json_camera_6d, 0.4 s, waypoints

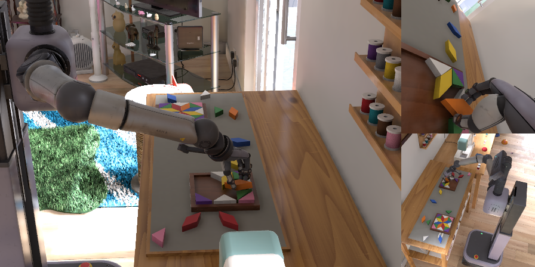R 94 120 1541, 18 91 38, 67 -40 63, 25, tips 12 20 105, 20 58 105, 6 58 106, -8 35 49. Base. Camera 839, -1 -90 -44
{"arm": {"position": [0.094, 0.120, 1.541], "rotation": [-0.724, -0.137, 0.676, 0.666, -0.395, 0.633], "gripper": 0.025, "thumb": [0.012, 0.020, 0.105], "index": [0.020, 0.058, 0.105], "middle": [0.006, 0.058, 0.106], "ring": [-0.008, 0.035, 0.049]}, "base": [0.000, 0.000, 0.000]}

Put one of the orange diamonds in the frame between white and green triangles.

{"arm": {"position": [0.094, 0.125, 1.544], "rotation": [-0.738, -0.254, 0.626, 0.673, -0.347, 0.653], "gripper": 0.010, "thumb": [0.012, 0.026, 0.104], "index": [0.020, 0.056, 0.104], "middle": [0.006, 0.054, 0.104], "ring": [-0.008, 0.035, 0.050]}, "base": [0.000, 0.000, 0.000]}
